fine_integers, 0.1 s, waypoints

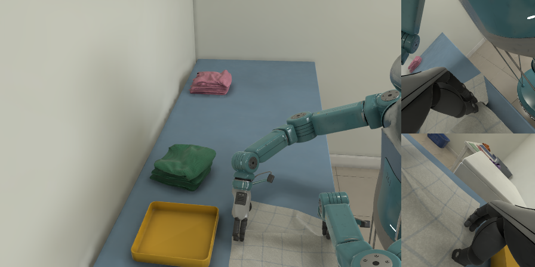R 571 -61 15, 0 0 -100, 28 96 0, 51, tips 15 14 124, 21 79 126, 4 79 125. L 317 5 62, 0 0 -100, 21 98 0, 0, tips 15 -38 125, 21 -49 125, 4 -49 126. Base. Camera 659 904 966, 3 -86 -52, -100 -1 -4
57079,-6142,1468,4466,31092,39,5083,1502,1360,12401,2069,7950,12551,425,7938,12506,31728,499,6225,3286,31222,37,0,1496,-3791,12540,2106,-4932,12533,413,-4916,12609,0,0,0

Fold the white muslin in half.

57079,-6142,1268,4468,31100,229,4462,1502,1761,12401,2068,7547,12551,433,7536,12505,31704,477,6181,3224,31237,78,0,1984,-7626,10506,1811,-2478,11147,504,-3566,11766,-13,51,2
